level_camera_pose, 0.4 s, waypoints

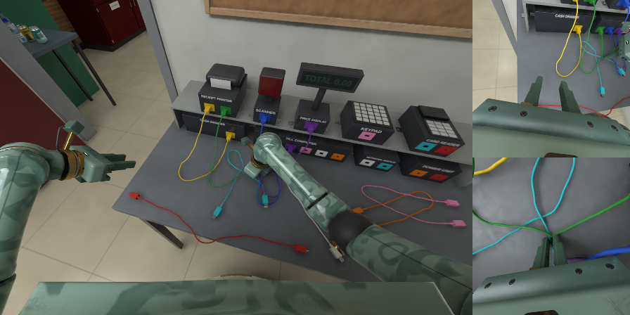R 61 615 376, -16 98 14, 63 -1 78, 9. L -324 432 311, 37 72 58, 84 0 -54, 34. Base. Head 0 53. Camera 629, 0 80 60, 100 0 0
R515654344484598514563499578009 L419608328537572558584500446034 B500500500 E500500

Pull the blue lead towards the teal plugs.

R515653344485598513563499578020
